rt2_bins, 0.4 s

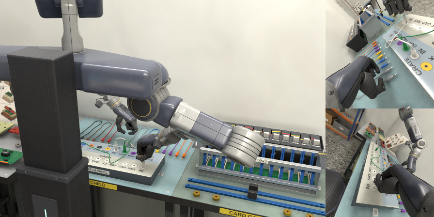R 262 -124 73, 6 21 -98, 25 94 22, 0, tips 35 65 103, 21 41 65, 5 39 65, -10 37 59, -22 38 55. L 472 38 53, 0 0 -100, 0 100 0, 6, tips 17 -32 106, 18 -61 108, 6 -44 74, -10 -41 66, -21 -39 60. Base. Camera -828 -551 787, 88 28 -39, 31 -95 1

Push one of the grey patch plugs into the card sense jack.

0 126 127 160 128 129 128 255 128 128 128 128 128 127 128 129 128 128 128 128 128 128 128 128 128 128 128 128 128 239 128 128 128 128 128 128 128 128 128 128 128 128 128 128 128 128 128 128
